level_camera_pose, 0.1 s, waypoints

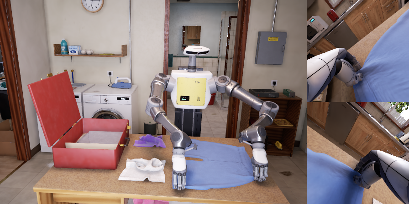R 146 714 1042, 0 100 0, -9 0 -100, 12, tips 17 39 132, 24 66 134, 6 69 134, -11 68 131. L 551 714 1124, 1 100 0, 9 -1 100, 11, tips 17 -41 132, 24 -67 134, 7 -69 134, -11 -69 132. Base. Camera 729, 0 27 96, 100 -1 0
R537678511500600500491500400012t500500500i500500500m500500500r500500500 L638678531501600500509499600011t500500500i500500500m500500500r500500500 B500500500

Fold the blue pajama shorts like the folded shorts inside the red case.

R537680510500600499490499400001t501520493i499490496m500494498 L638679530500600500510500600000t500487496i499508497m500505498r500503500 B501500500
